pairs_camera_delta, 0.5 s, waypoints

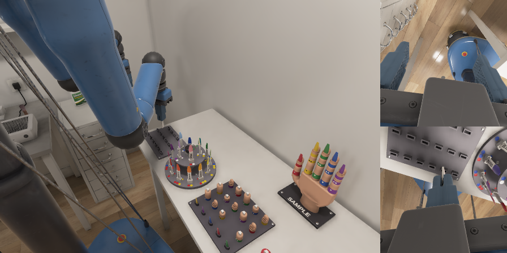R -116 -40 892, 5 81 58, 87 25 -42, 2. L -345 -229 1148, 5 81 58, 76 35 -55, 94. Base. Camera 634, -5 -81 -58

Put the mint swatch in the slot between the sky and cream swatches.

R: position x=+89 y=+41 z=-63 rotation rx=+2.6 ry=+48.5 rz=+34.5 grip=-2 | L: position x=+0 y=+0 z=+0 rotation rx=+0.1 ry=+0.6 rz=+0.4 grip=-1 | base forward=+0 left=+0 turn_left=+0.0
